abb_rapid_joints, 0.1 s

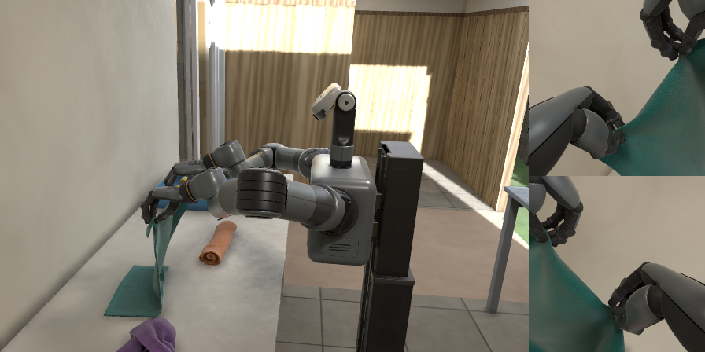R joints 58 66 -53 138 27 -76 68, 554 -75 1103, 44 0 -90, 87 27 42, 0, tips 17 43 121, 25 59 125, 6 57 125, -13 51 121. L joints 111 83 -113 140 26 -53 94, 556 100 1090, 43 0 -90, -87 27 -41, 1, tips 18 -44 121, 25 -61 124, 6 -62 125, -13 -55 121. Torso joints 627. Base. Camera 143 1263 1605, 9 -95 -30, -99 -11 3
T_ROB_R: MoveAbsJ [58.0,65.7,-52.7,137.5,27.3,-76.4,68.0], vmax, fine, tool0;
T_ROB_R: g_MoveTo 0.0;
T_ROB_R: Set_thumb [17.0,43.4,121.2];
T_ROB_R: Set_index [24.6,59.5,125.2];
T_ROB_R: Set_middle [5.6,57.4,124.5];
T_ROB_R: Set_ring [-12.9,51.3,121.0];
T_ROB_L: MoveAbsJ [111.1,83.0,-112.9,139.6,26.0,-52.8,93.6], vmax, fine, tool0;
T_ROB_L: g_MoveTo 0.9;
T_ROB_L: Set_thumb [17.7,-43.9,120.7];
T_ROB_L: Set_index [24.8,-60.8,124.4];
T_ROB_L: Set_middle [5.6,-61.8,124.9];
T_ROB_L: Set_ring [-13.3,-55.1,121.2];
Set_torso [627.4];
Set_base [0.0,0.0,0.0];

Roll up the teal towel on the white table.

T_ROB_R: MoveAbsJ [55.6,66.3,-53.1,140.4,26.5,-77.6,69.2], vmax, fine, tool0;
T_ROB_R: Set_thumb [21.4,69.1,107.2];
T_ROB_R: Set_index [22.6,37.7,115.6];
T_ROB_R: Set_middle [5.6,47.2,120.1];
T_ROB_R: Set_ring [-13.1,51.7,121.0];
T_ROB_L: MoveAbsJ [109.4,83.8,-113.7,142.3,24.4,-54.1,94.7], vmax, fine, tool0;
T_ROB_L: g_MoveTo 0.0;
T_ROB_L: Set_thumb [21.0,-68.2,107.8];
T_ROB_L: Set_index [22.7,-41.6,116.3];
T_ROB_L: Set_middle [5.6,-51.1,120.2];
T_ROB_L: Set_ring [-13.4,-55.0,121.2];
Set_base [-0.1,0.0,0.0];
